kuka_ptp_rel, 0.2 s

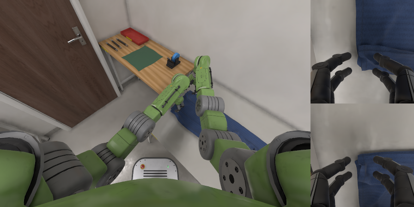R joints 8 34 33 27 141 116 -92, 652 -282 46, 1 -1 -100, -70 -72 0, 46, tips 18 -31 147, 18 31 146, -18 31 146, -18 -31 147. L joints -38 17 58 20 39 -115 122, 500 -134 46, 1 -1 -100, -70 -72 0, 45, tips 19 31 147, 18 -31 147, -18 -31 147, -18 31 147. Torso joints 690. Base. Head 0 58. Camera 104 -2 722, 53 0 -85, 0 -100 0

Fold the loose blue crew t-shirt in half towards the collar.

R: PTP_REL {A1 -0.23, A2 0.12, A3 -0.33, A4 -0.47, A5 -0.83, A6 0.06, A7 0.12}
R: GRIP(36.1)
R: SET_thumb({thumb_x 0.0, thumb_y 2.4, thumb_z 0.0})
R: SET_index({index_x 0.0, index_y -2.6, index_z 0.0})
R: SET_middle({middle_x 0.0, middle_y -1.9, middle_z 0.0})
R: SET_ring({ring_x 0.0, ring_y 2.4, ring_z 0.0})
L: PTP_REL {A1 0.10, A2 0.69, A3 -0.90, A4 -0.46, A5 0.71, A6 0.66, A7 -0.36}
L: GRIP(30.0)
L: SET_thumb({thumb_x 0.0, thumb_y -2.7, thumb_z -1.0})
L: SET_index({index_x 0.0, index_y 5.1, index_z -1.5})
L: SET_middle({middle_x 0.0, middle_y 6.2, middle_z -1.5})
L: SET_ring({ring_x 0.0, ring_y -5.1, ring_z -1.5})
